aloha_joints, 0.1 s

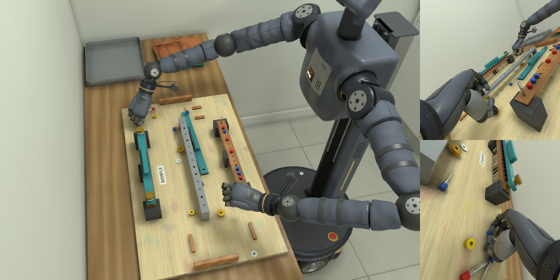R joints 61 24 -55 44 82 -53 -67, 726 -217 16, 24 -11 -96, 43 90 0, 0, tips 18 36 105, 19 57 107, 7 44 70, -10 41 62, -21 40 56. L joints 26 82 -55 115 165 -7 -86, 482 261 102, 31 -44 -84, -74 45 -51, 9, tips 17 -30 107, 18 -64 108, 6 -43 74, -10 -40 66, -21 -40 59. Torso joints 687. Base. Camera 721 911 1143, -16 -65 -75, -97 23 1
[0.456, 1.428, -0.964, 2.002, 2.876, -0.125, -1.508, 0.09, 0.017, -0.030, 0.107, 0.018, -0.064, 0.108, 0.006, -0.043, 0.074, -0.010, -0.040, 0.066, -0.021, -0.040, 0.059, 1.059, 0.427, -0.961, 0.766, 1.431, -0.921, -1.162, 0.00, 0.018, 0.036, 0.105, 0.019, 0.057, 0.107, 0.007, 0.044, 0.070, -0.010, 0.041, 0.062, -0.021, 0.040, 0.056, 0.687, 0.000, 0.000, 0.000]

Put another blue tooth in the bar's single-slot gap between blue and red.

[0.454, 1.428, -0.961, 2.002, 2.878, -0.125, -1.510, 0.09, 0.017, -0.030, 0.107, 0.018, -0.064, 0.108, 0.006, -0.043, 0.074, -0.010, -0.040, 0.066, -0.021, -0.040, 0.060, 1.070, 0.446, -0.962, 0.806, 1.421, -0.941, -1.129, 0.00, 0.019, 0.041, 0.103, 0.020, 0.050, 0.104, 0.007, 0.044, 0.067, -0.010, 0.041, 0.059, -0.021, 0.040, 0.055, 0.687, 0.000, 0.000, 0.000]
